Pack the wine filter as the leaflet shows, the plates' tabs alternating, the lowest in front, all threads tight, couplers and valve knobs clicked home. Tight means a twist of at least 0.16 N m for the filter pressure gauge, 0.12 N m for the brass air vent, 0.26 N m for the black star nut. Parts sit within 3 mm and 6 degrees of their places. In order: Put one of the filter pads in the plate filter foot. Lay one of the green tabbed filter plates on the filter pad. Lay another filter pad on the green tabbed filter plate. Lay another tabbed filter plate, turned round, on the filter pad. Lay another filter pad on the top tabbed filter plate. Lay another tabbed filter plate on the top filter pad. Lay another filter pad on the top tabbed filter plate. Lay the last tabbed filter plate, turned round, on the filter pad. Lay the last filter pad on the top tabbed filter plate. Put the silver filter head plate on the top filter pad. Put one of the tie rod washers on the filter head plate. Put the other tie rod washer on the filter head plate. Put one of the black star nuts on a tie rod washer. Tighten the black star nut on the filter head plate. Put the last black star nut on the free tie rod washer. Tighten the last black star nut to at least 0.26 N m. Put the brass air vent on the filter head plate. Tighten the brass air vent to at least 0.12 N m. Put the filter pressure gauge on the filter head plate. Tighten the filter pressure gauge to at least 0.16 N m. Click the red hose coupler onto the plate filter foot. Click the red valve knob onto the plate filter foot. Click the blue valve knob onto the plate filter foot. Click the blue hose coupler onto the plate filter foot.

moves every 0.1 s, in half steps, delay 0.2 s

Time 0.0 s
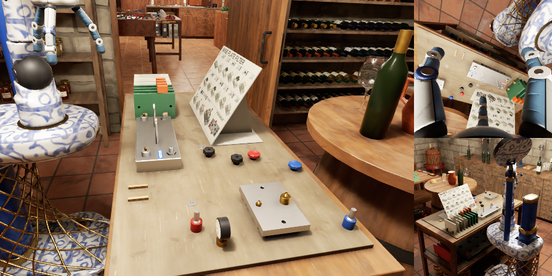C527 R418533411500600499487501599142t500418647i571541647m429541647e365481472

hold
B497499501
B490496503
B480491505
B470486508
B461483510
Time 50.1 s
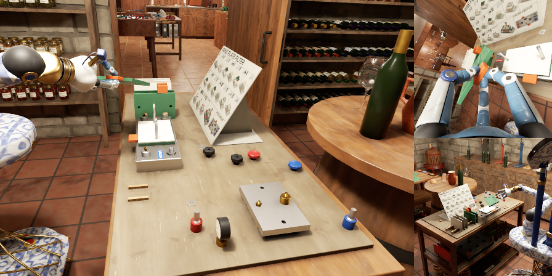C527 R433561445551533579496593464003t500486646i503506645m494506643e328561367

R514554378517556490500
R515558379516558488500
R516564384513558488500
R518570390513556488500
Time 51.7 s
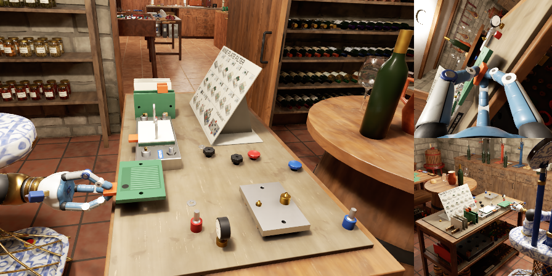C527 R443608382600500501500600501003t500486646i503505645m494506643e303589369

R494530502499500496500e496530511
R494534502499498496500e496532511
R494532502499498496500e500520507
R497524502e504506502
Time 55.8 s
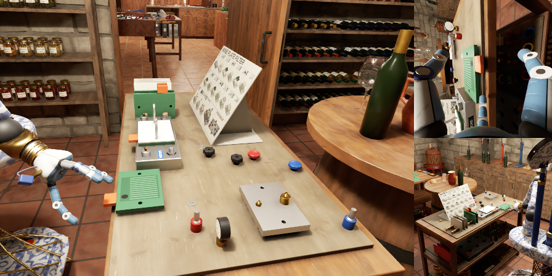C527 R434611385583551476462582542140t500423647i568539647m432539647e350504404

R538464511525528537500e508476578
R559460516530534545500
R579460516535542551500e531522495
R590466513540544550500e557556453
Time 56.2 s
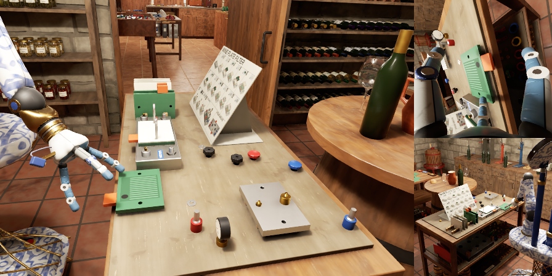C527 R440604387566570473455565560142t500418647i571541647m429541647e356495428

R584476503539542546500e577588433
R567492500536538543500e586612434
R549502499534534539500e587632446
R529506496528528531500e577628463
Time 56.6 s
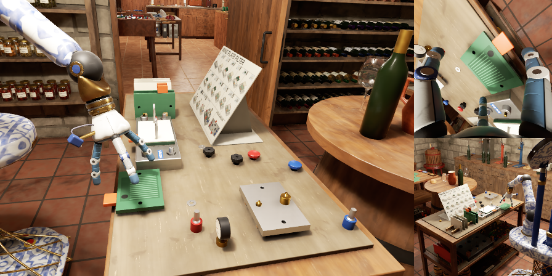C527 R456598390529594481460530587142t500418647i571541647m429541647e366505422

R512510493522522526500e563618484
R502518496512512516500e538582491
R499526498505506506500e517542490
R499520498e504514492
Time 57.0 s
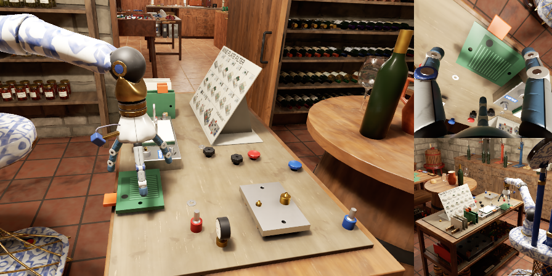C527 R462598390504600498476503597142t500418647i571541647m429541647e382531414

R499508498500500500500e502504496
Re502500499
hold
R500502500
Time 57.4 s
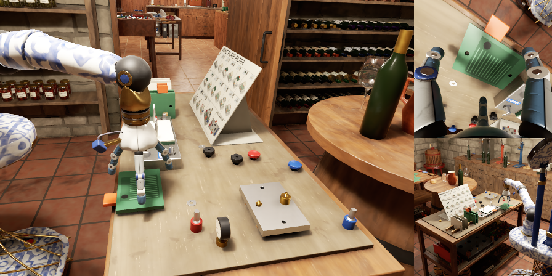C527 R462602390500600500479500598142t500418647i571541647m429541647e384537413

R494516502500498500500
R488532501498496501500e487498480
R490536500e489506476
R497534500e496514481
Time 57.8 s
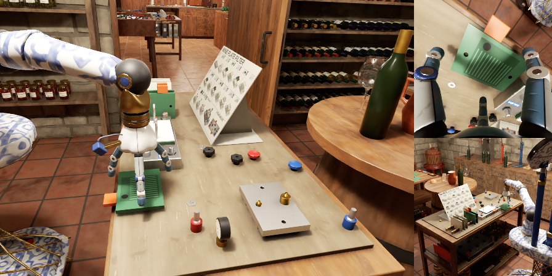C527 R461604390500600500478500597142t500418647i571541647m429541647e383536412

R501530502e498516487
R500528500
R500516500
hold
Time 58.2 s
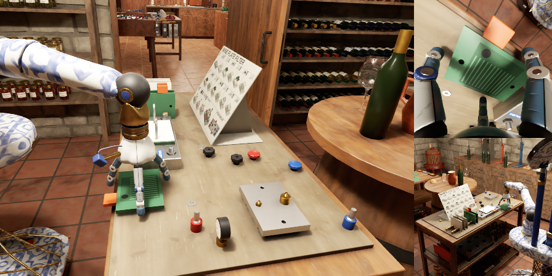C527 R460611390500600499477501597142t500418647i571541647m429541647e382538408

hold
R500500500
Rt500503500i498498499m502499500
Rt500509500i493495499m507496500
Rt500512500i491494499m510494500
Rt500511500i491495500m509494500
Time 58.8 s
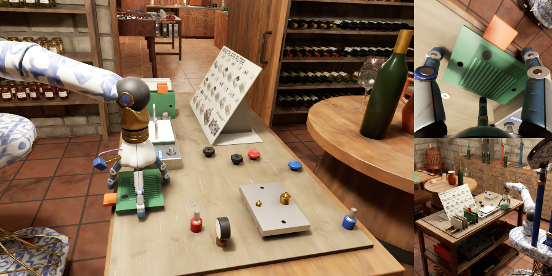C527 R460613390500600499477501597142t500420647i569540647m430540647e382539408

Rt500508500i492495500m509495500
Rt500502500i499500500m501500500
Rt500505502i485492502m515492502
Rt500517503i469483501m530483501
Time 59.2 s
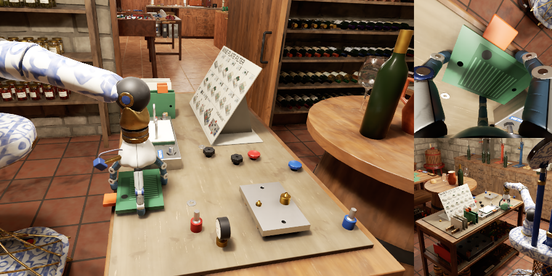C527 R460613390500600499477501597124t500431647i561535646m439535646e382539408

R500496500t500527502i458476497m541477498
R500486500t500527502i459478497
R500472500502496499500t500527501m540480498
R500454503502482499500i459480497
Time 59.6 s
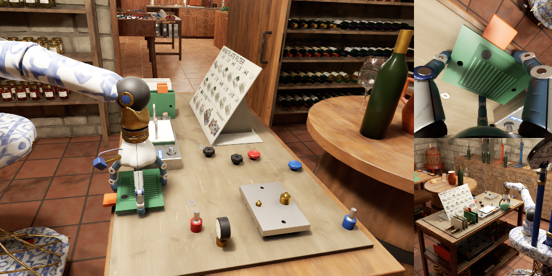C527 R460613390500600499477501597120t500432648i560532647m440532647e382539408

R499440506500466500500m540481498
R500424513500446500500
R497414522500432500500
R496412538500422500500
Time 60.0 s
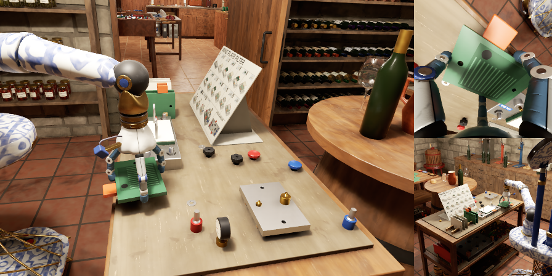C527 R460602391500600500460500592120t500432648i560533647m440532647e381536408

R496418552500418500500
R495430568500416500500
R495442581501416502500
R494454594500416500500m541481498
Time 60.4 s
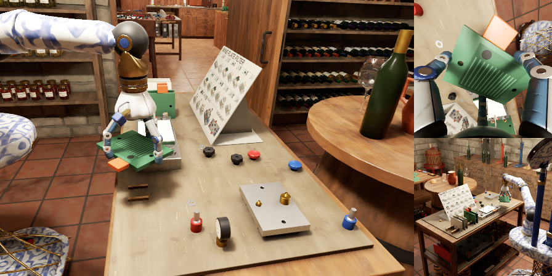C527 R460585399501600499417501556120t500432648i560533647m440533647e379529412

R494466604500416500500
R493476615500414500500
R495486621501416502500
R497494624501416502500
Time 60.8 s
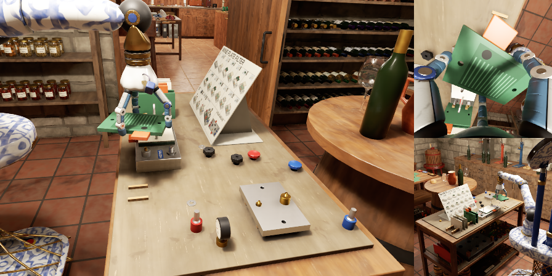C527 R458576419501600499400501498120t500432648i560533647m440533647e377521416

R499500623501416502500
R500502614502416499500
R503502602502416499500
R507502580502416499500
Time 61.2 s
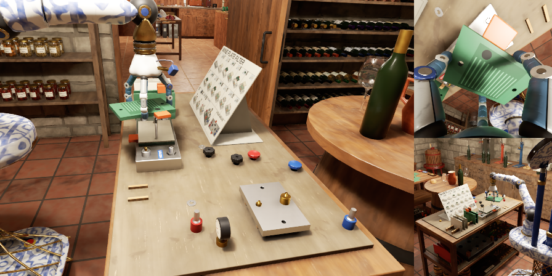C527 R458576445500600499420499440120t500432648i560533647m440533647e379519423

R510502560503416500500t500525501i458481497m542481497
R507500537503418500500
R507498522502420499500
R504498509499430498500
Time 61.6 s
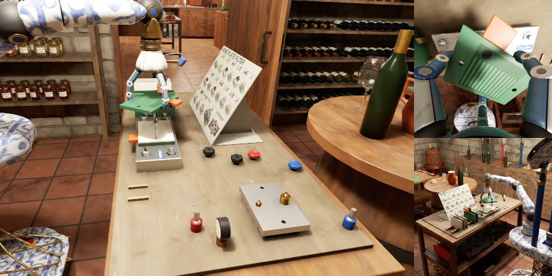C527 R459576461500600500469500405120t500432648i560533647m440533647e383522430

R502498503500442500500
R500506500500462500500
R500510500502480499500
R500506500m543482497
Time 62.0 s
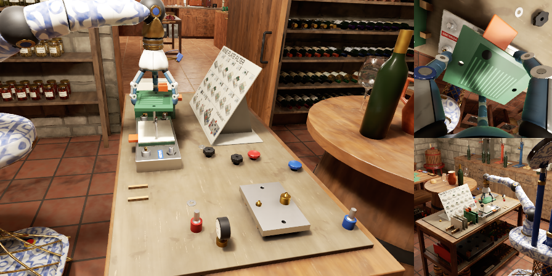C527 R460576463500600500517500401120t500432648i560533647m440533647e385525432

R500500500500498500500
hold
hold
hold
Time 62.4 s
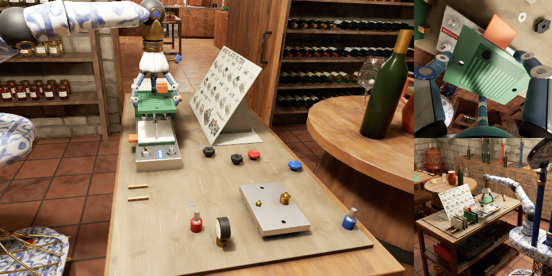C527 R460578463500600501522501403120t500433648i560533647m440533647e386526431

hold
R499502498
R497506500
R496510498
R496510498
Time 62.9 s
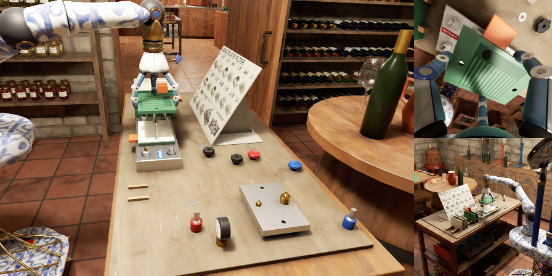C527 R460578463500600501522501402120t500433648i560533647m440533647e386526431

R496510498
R497510500500500497500
R497508500t500524501i457481497m543482497
R497508500
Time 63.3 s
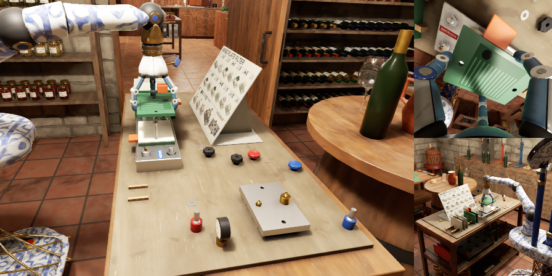C527 R459581463500600501522501402120t500433648i560533647m440533647e385526430

R497510500
R499512498
R500510500
R500510500
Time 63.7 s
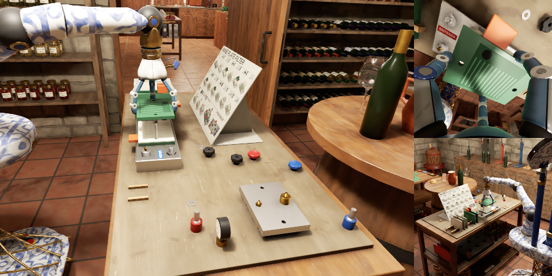C527 R459583462501600501522500402120t500433648i560533647m440533647e385526428

R500510500
R499510498
R500510500
R500512500i456481496m544482497
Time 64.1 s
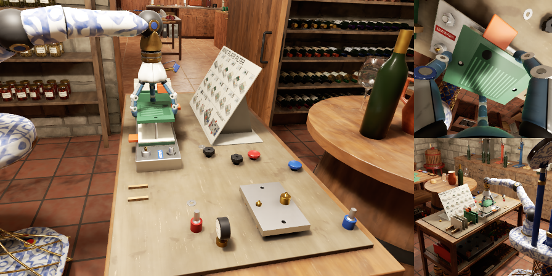C527 R459585462501600501522500402120t500433648i560533647m440533647e385526427

R500512500
R498510501
R500498500
hold
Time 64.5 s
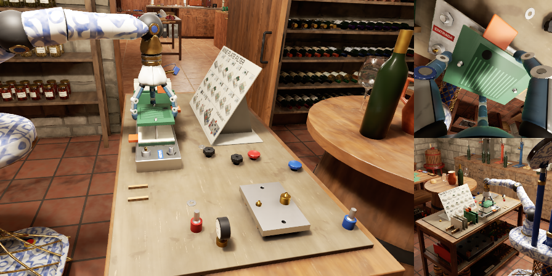C527 R459587462501600501522501402120t500433648i560533647m441533647e385527427

hold
hold
hold
hold
R499508498t500523501i455482496
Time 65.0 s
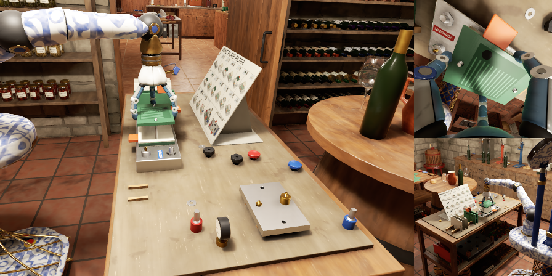C527 R459587462501600501522501402120t500433648i560533647m441534647e385527427

R497516500
R499524498
R500532500
R500540500t500525501i459478497m539478498
R500542497
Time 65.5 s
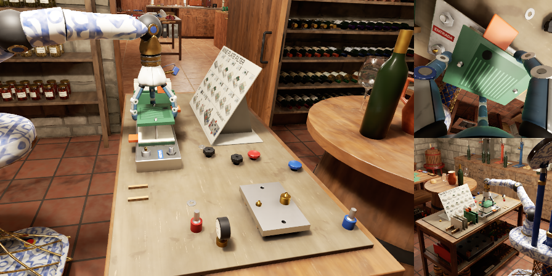C527 R459588463502600501522501402119t500433648i560533647m441533647e385527426

R499526496t500524500i459477496m529489498
R499520496t500523500i461481497m527491499
R500522497t500520501i463482498m525493500
R499522496t500517501i467484499m521495501
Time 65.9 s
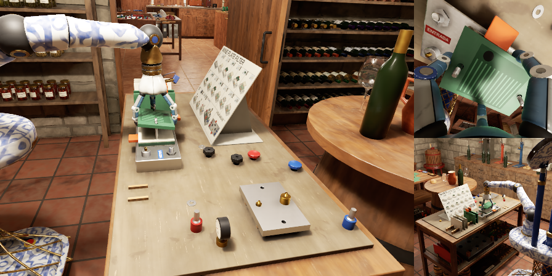C527 R459595463501600501522501402110t500435649i560530647m448525647e386529425

R499520496t500512502i473487501m516498502
R499518496t501510501i477489501m513500501
R499512496t501509501i478489501m512500501
Rt501513501i474487501m516498501
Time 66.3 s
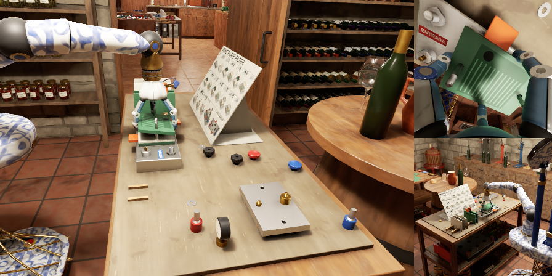C527 R459599463501600501522501402112t500434649i560530647m447527648e386531424

Rt501513502
Rt501513502i475487501m515499502
R500498500500500500500t501512502
Rt501513501m515499501
Rt501512501m516498501
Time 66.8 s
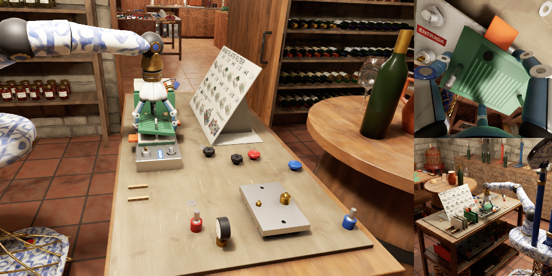C527 R459599463501600501522500402112t500434649i560530647m447527648e387531425

Rt501512501i475486501
R500498500500500500500t501511501
Rt502511501
Rt502511501
Rt502511501i475485501
Rt502510502i476486501m514496501
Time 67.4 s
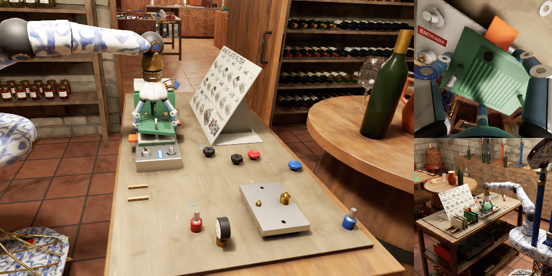C527 R459599463500600501521501402112t500435649i560530647m447528648e387531425

R500500500t501505501i488493502m507499501
Rt500500499i500501500m500500501
Rt500499500i501501500m499501500
Rt500499500i501501500m499501500
Rt500498500i501500500m500501500
Rt500497500i502501500m499502500
Rt500491499i507506500m491507500
Ri506507500m489510499
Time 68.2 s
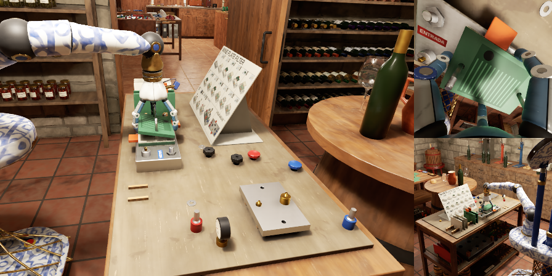C527 R459600463500600501521501402119t500432649i563532647m444529648e387531425

Rt500494499i502505500m490509498
Rt500498499i498501500m496504498
Rm500500499
Ri499500500
